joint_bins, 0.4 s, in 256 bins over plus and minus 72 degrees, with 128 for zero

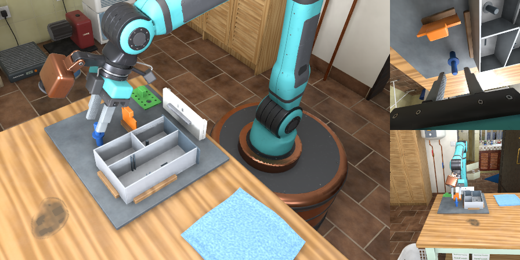R joints -4 1 100 0 53 0, 763 53 89, 43 3 -90, -7 100 0, 40. Camera 920 652 659, -42 -58 -70, -84 53 6

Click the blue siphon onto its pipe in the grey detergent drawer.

128 128 129 128 126 128 92
